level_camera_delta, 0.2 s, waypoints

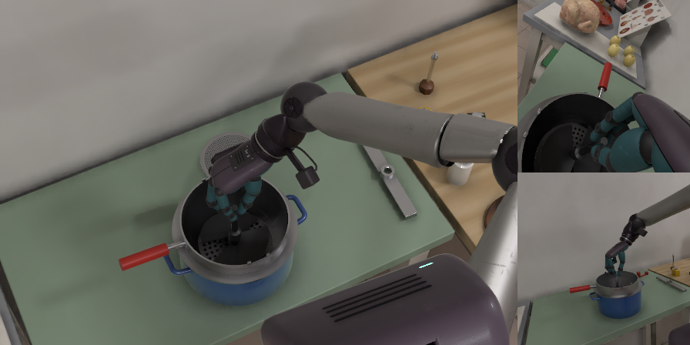R -25 1210 735, -2 100 -5, -96 -3 -29, 3, tips 15 36 125, 25 53 126, 6 55 125, -10 43 56, -22 42 51. Camera 1364, 1 83 56, 100 -1 0

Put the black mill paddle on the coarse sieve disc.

R500502500500500500497t502504499i499498499m500499499r500499501l500499501
